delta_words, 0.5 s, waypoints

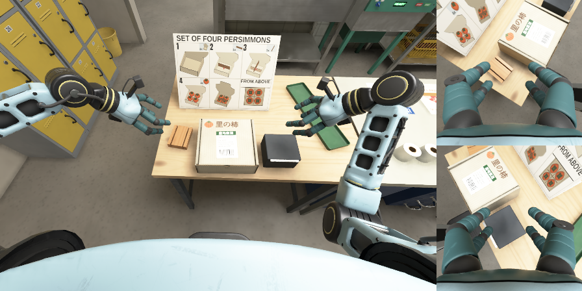R 244 424 347, -53 79 31, 52 0 86, 60, tips 19 -38 131, 19 38 131, -19 38 131, -19 -38 131. L -183 423 350, 54 79 29, 48 0 -88, 60, tips 19 38 131, 19 -38 131, -19 -38 131, -19 38 131. Base. Camera 636, 0 86 51, 100 0 0

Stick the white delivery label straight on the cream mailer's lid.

R up 1 near 3 tipaway 0 open 1t500500500i500500500m500500500r500500500 L right 0 tipaway 0 close 1t500500500i500500500m500500500r500500500 B500500500
